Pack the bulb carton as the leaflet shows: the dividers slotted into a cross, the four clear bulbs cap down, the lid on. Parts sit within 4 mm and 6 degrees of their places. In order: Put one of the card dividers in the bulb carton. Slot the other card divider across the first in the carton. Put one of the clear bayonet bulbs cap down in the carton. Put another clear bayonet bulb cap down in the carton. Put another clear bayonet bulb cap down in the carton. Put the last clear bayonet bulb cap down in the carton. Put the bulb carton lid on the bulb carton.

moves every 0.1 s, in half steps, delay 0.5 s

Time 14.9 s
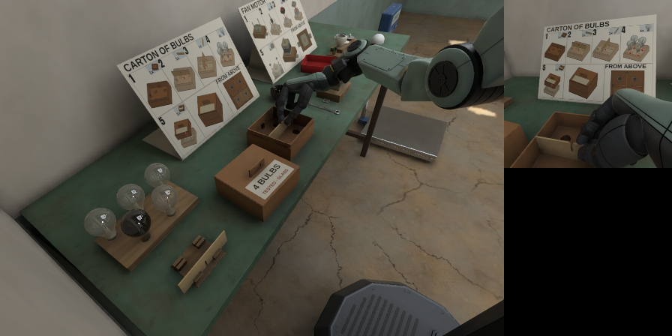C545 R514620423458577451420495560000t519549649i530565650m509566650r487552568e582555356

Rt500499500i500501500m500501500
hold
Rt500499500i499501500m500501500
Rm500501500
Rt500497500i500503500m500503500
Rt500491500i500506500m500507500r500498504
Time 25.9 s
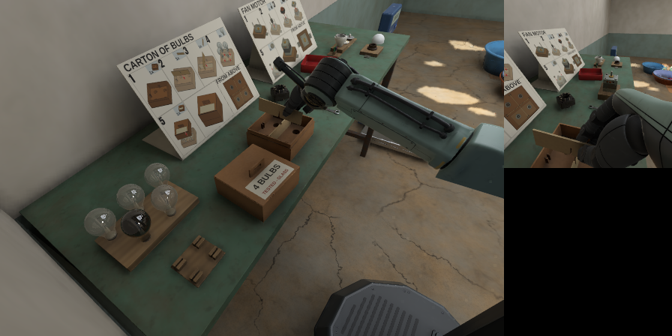C545 R516606413454582534559499581000t519549648i531564650m508566649r486552567e591567309

hold
R500500500
R500504500
R500506500500500502500
R500508500
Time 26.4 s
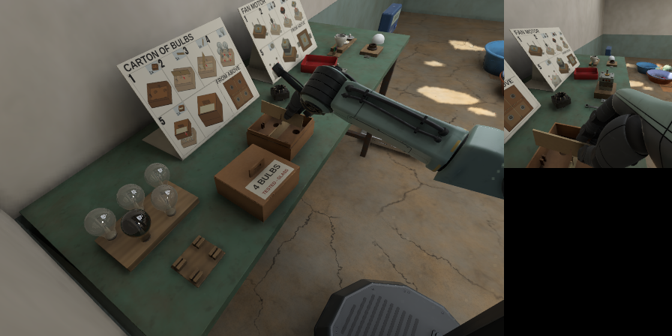C545 R516608413456582536561498579000t519548648i531564650m507566649r486552567e590567309

R500510500
R500510498
R502508498
R504508498
R502508498
R500508498
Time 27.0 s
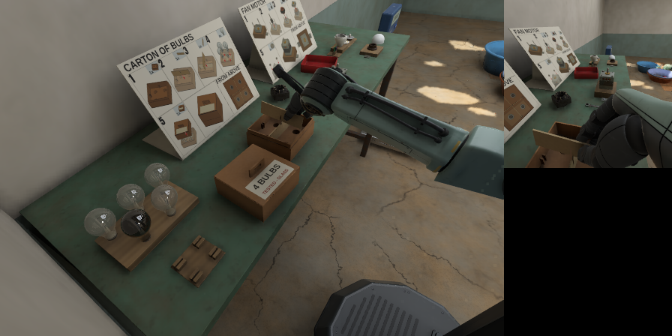C545 R516609413455582536561499579000t519548648i531564650m507566649r486552567e590567309

R500508500
R500510500
R500508500496500496500
R498504502495500492500
R496504504495500490500
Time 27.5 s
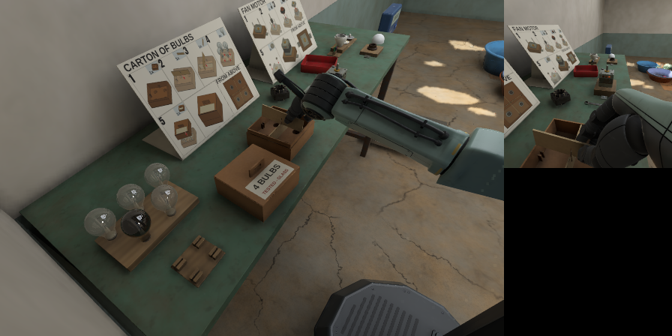C545 R517612413455582536561499579000t519548648i531564650m507566649r486552567e591567309

R496506502495500492500
R498506500496500496500
R498506500498500498500
R500506500
R500506500
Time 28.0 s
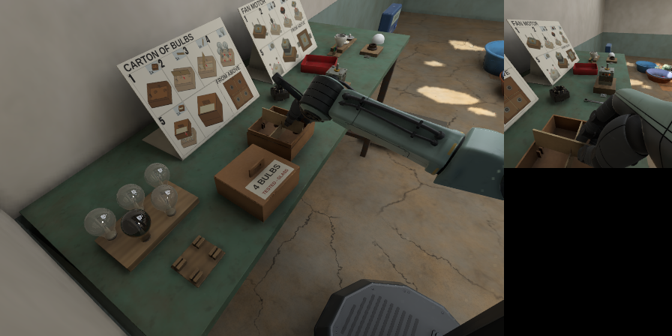C545 R516614413458584534561499579000t519548648i531564650m507566649r486552567e590567310

R500506500
R500506500
hold
hold
hold
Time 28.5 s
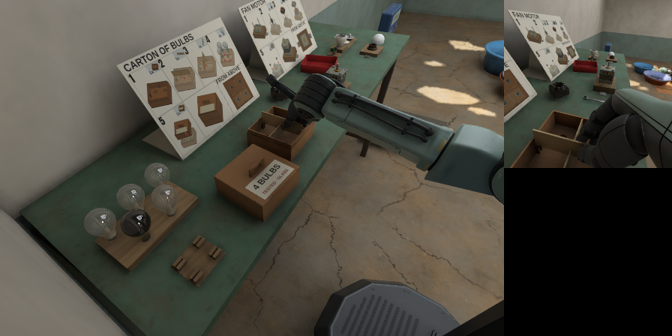C545 R516616413461587532561498579000t519548648i531564650m507566649r486552567e587567312

hold
hold
hold
R500502500
R500506500
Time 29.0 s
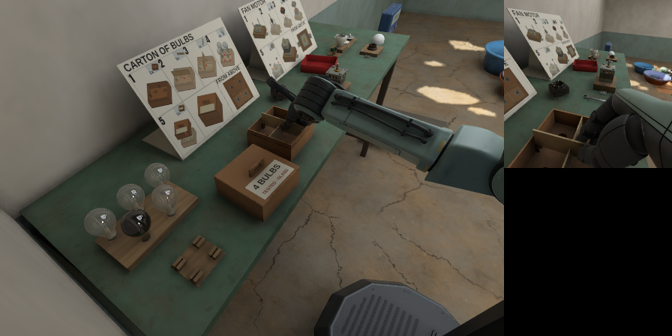C545 R516617413461587532561498579000t519548648i531564650m507566649r486552567e587567312

R500508500
R500510500i498491496m500491495
R500510500
R500510500
R500510500
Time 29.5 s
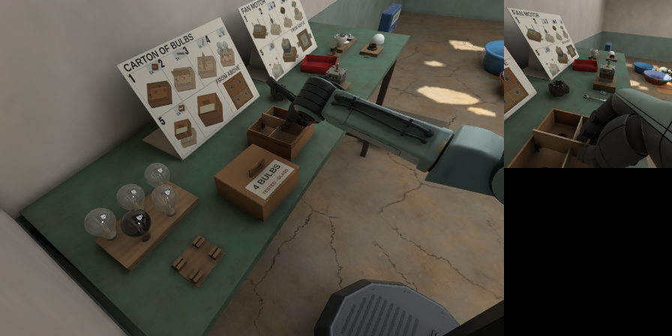C545 R516618413461587532561498579000t519548648i531564650m507566649r486552567e587567312

R500510500
R500508500
hold
hold
R500502500t501509497i499495498m500496498
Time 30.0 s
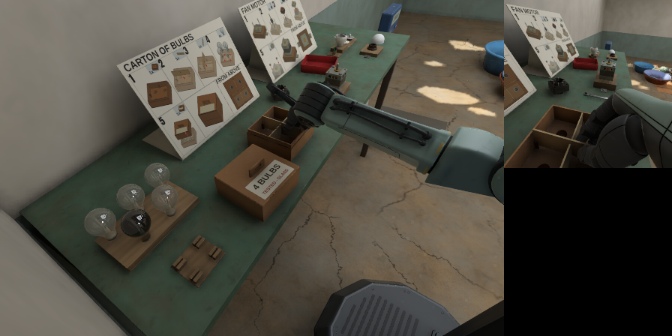C545 R516620413461587532561498579000t519548648i531564650m508565648r486552567e587567312

Rt499500500i500499500m500499500
Rt500499500i500501500m500501500
hold
Rt500500499i500501500m500501500
Rt500499500i500501500m500501500
Rt500495500i500506500m500505500r500500501
Rt500493500i499507499m500507500r500498505
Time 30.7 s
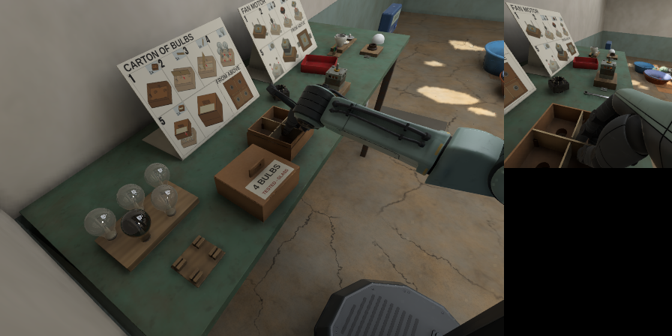C545 R516621413461587532561498579000t519547649i532565650m508566649r486552567e587567312

Ri499505500m500506501r500499506
Rt500497500m500502501r500499506
Rm500499501r501499506
Rr501499505
Rr501498505
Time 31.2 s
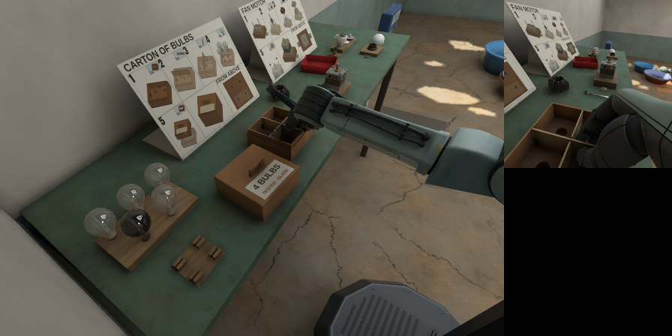C545 R516622413461587532561498579007t519544648i531569650m508570648r486552568e587567312

Rr500499503
hold
hold
hold
R500478500
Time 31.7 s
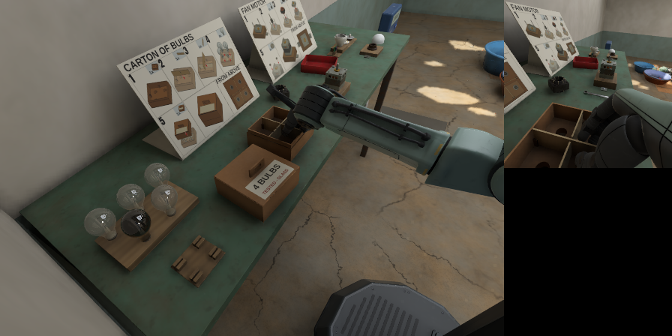C545 R516622413461587532561498579014t519539648i531572650m508573650r487549577e587567312

R498458500500498500500t500498500i500502500m500502500
R490452495504490504500t500495500i500506500m500506500
R481454491507480511500t500491500i500509500m500509500
R471456488507472515500t500489500i500511500m500511500
R463460485507470515500t500489500i500511500m500511500
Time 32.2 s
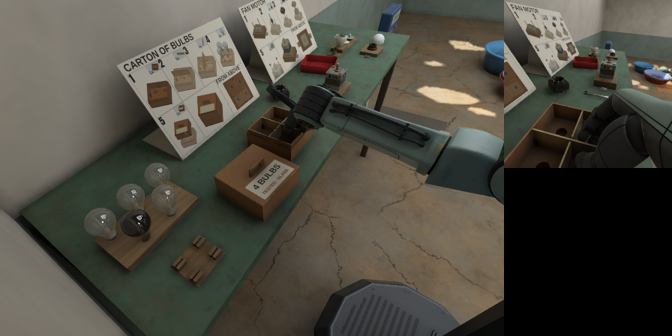C545 R516621413461587532561498579014t519539648i531572650m508572650r487548579e587567312

R459464485507470516500t500489500i500511500m500511500
R455468483507470516500t501489500i500511500m500511500
R451470481505468516500t501488500i500511500m500511500
R449472481503468516500t500490500i500509500m500509500
R445474480503468516500
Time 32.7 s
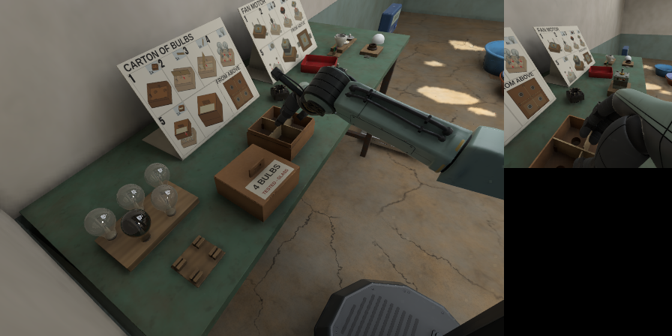C545 R510608411450582528547499588035t519529648i531583650m508583650r487548579e591567309

R443478478501468516500
R441482476499468514500
R437484476499466514500
R435486476499466512500
R435490476499466510500
